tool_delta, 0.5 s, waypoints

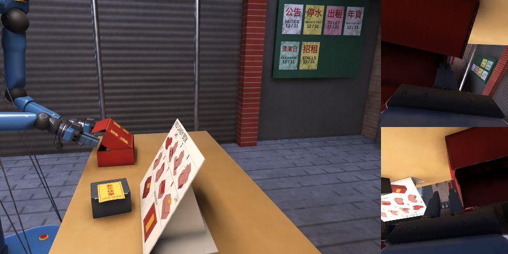R -409 371 1131, 88 44 15, -15 -4 99, 24. L -426 387 1394, 96 15 23, -24 5 97, 2. Base. Camera 502, 0 26 97, 100 -1 0

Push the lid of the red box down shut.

R464484514484534494476 L501500500500500500498 B500500500
